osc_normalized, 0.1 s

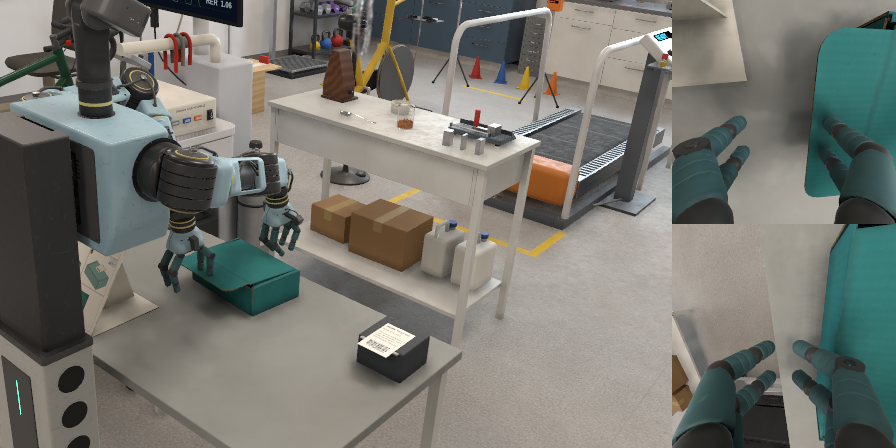R 596 9 83, 17 -1 -99, -98 9 -17, 17, tips 18 -17 131, 19 17 131, -19 17 131, -19 -17 131. L 298 33 95, 10 -1 -99, 99 -8 10, 78, tips 19 48 131, 19 -47 131, -19 -47 131, -19 47 131. Base. Camera -728 -1196 968, 72 56 -41, 64 -77 7

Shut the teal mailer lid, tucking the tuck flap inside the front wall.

[0.000, 0.000, 0.000, 0.000, 0.000, 0.000, 0.69, 0.000, 0.000, 0.000, 0.000, 0.000, 0.000, 0.000, 0.000, 0.000, 0.000, 0.000, 0.000, 0.000, 0.000, 0.000, 0.000, 0.000, 0.000, -0.41, 0.000, 0.000, 0.000, 0.000, 0.000, 0.000, 0.000, 0.000, 0.000, 0.000, 0.000, 0.000, 0.000, 0.000, 0.000]
